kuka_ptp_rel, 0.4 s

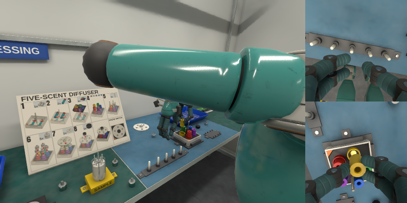R joints 97 44 -87 99 -89 75 -98, 458 -72 128, 8 -1 -100, 99 -13 8, 13, tips 0 -16 145, 12 15 146, -12 15 146. L joints 91 53 -81 115 -90 80 -1, 385 106 132, 0 0 -100, 15 -99 0, 16, tips 0 17 145, 12 -16 146, -12 -16 147. Torso joints 484. Base. Camera 1 522 436, 74 -61 -28, -63 -78 5

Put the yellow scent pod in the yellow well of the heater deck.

R: PTP_REL {A1 -0.58, A2 -0.26, A3 -0.30, A4 0.00, A5 -0.71, A6 -0.48, A7 0.25}
R: GRIP(0.5)
L: PTP_REL {A1 -0.92, A2 0.62, A3 -0.49, A4 0.50, A5 -0.69, A6 -0.06, A7 7.22}
L: GRIP(16.4)
SET_base({forward -0.4, left -0.1, turn_left 0.00})
